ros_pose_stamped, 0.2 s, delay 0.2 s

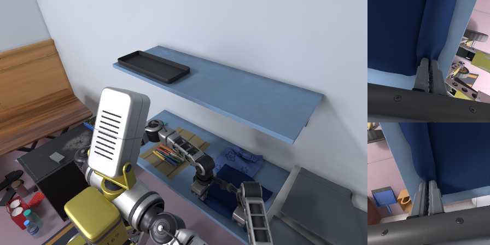R 307 -359 26, 1 0 -100, 100 -1 1, 4. L 305 -174 21, 0 0 -100, -100 1 0, 4. Base. Camera -152 -477 873, 59 51 -63, 64 -76 -3
right_pose: {position: {x: 0.3067, y: -0.3591, z: 0.0262}, orientation: {x: 0.711, y: 0.703, z: 0.004, w: 0.001}}
right_gripper: {position: 0.0043}
left_pose: {position: {x: 0.3048, y: -0.1742, z: 0.0214}, orientation: {x: -0.705, y: 0.709, z: 0.000, w: 0.001}}
left_gripper: {position: 0.0039}
base: {forward: 0.0000, left: 0.0000, turn_left: 0.000}

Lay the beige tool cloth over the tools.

right_pose: {position: {x: 0.3067, y: -0.3601, z: 0.0225}, orientation: {x: 0.711, y: 0.703, z: 0.004, w: 0.002}}
right_gripper: {position: 0.0193}
left_pose: {position: {x: 0.3047, y: -0.1741, z: 0.0197}, orientation: {x: -0.705, y: 0.709, z: 0.000, w: 0.001}}
left_gripper: {position: 0.0189}
base: {forward: -0.0001, left: 0.0000, turn_left: 0.000}
